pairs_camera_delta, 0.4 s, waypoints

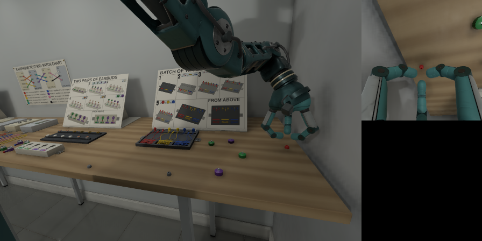R 312 49 474, 19 92 35, -45 -23 86, 22, tips 0 -19 136, 17 10 136, -17 10 136. Base. Camera 255, -10 -95 -30

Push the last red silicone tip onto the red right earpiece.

position x=+4 y=+11 z=+5 rotation rx=+0.3 ry=+0.4 rz=-0.4 index index_x=+0 index_y=+0 index_z=+0 middle middle_x=+0 middle_y=+0 middle_z=+0 | base forward=+0 left=+0 turn_left=+0.0
